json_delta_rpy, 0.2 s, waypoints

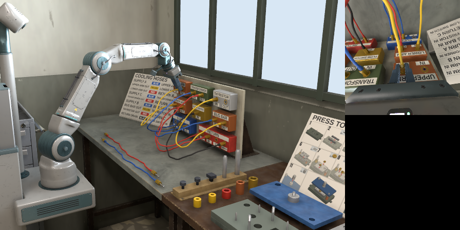R 720 124 264, 48 0 -88, 0 100 0, 13. Base. Camera -266 -1459 611, 50 83 -25, 86 -51 0

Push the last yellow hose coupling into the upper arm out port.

{"arm": {"position": {"x": -1.3, "y": -0.1, "z": 0.6}, "grip": 0.24}, "base": {"forward": -0.6, "left": 0.0, "turn_left": 0.0}}
